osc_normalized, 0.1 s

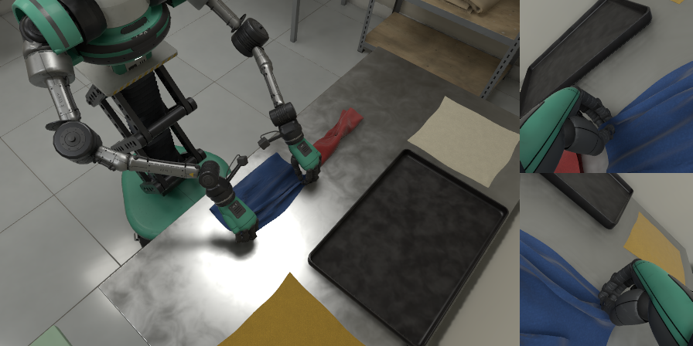R 640 -129 15, 0 1 -100, 100 1 0, 0, tips 15 50 120, 20 57 126, 4 56 124, -13 52 122, -28 54 109. L 642 117 15, 1 -3 -100, -100 0 -1, 0, tips 18 -47 120, 21 -60 125, 4 -60 125, -13 -55 122, -28 -57 109. Base. Camera 1022 -481 1042, -39 42 -82, 73 68 0

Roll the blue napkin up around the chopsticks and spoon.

[0.000, 0.000, 0.000, 0.000, 0.000, 0.000, 1.00, -0.002, 0.006, -0.004, 0.004, -0.008, 0.002, -0.002, -0.006, 0.000, 0.000, 0.000, 0.000, 0.000, 0.000, 0.000, 0.000, 0.000, 0.000, 0.000, 0.000, 0.000, 1.00, 0.000, 0.000, 0.000, 0.000, 0.000, 0.000, 0.000, 0.000, 0.000, 0.000, 0.000, 0.000, 0.000, 0.000, 0.000, 0.000, 0.000, 0.000]
